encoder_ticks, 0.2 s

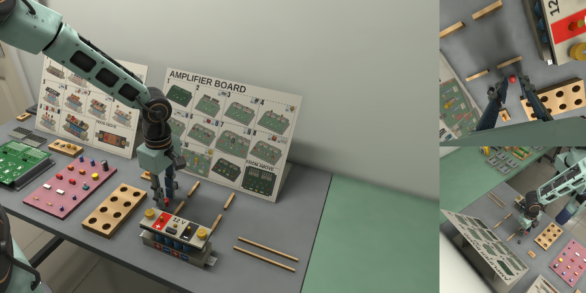R joints -62 55 -47 111 60 43 56, 445 192 32, 1 -1 -100, -98 -21 0, 29. Torso joints 393. Base. Camera 81 -350 675, 58 55 -59, 70 -72 2
1344,2672,1515,3309,2731,2536,2688,29,393,0,0,2048

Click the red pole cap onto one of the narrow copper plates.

1346,2675,1519,3309,2735,2532,2685,29,393,0,0,2048
